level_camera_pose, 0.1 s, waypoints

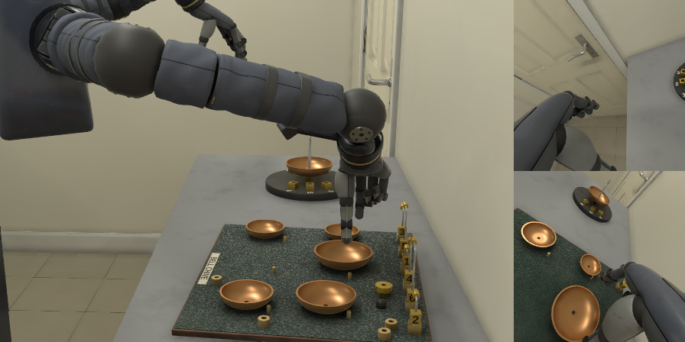R 148 409 1089, 0 100 0, 23 0 97, 96, tips 15 -10 124, 24 101 126, 7 103 126, -10 40 66, -22 39 60. L -85 244 1725, 0 100 0, -88 0 -47, 96, tips 15 12 123, 21 -106 124, 4 -106 125, -13 -107 122, -28 -104 102. Base. Camera 491, 0 29 96, 100 0 0
R537602522500600500523500597096t500500500i500500500m500500500r500500500l500500500 L479561681500600500412500453096t500500500i500500500m500500500r500500500l500500500 B500500500

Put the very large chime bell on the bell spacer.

R536604522500600500522500598096t500501500i500501500r500502499
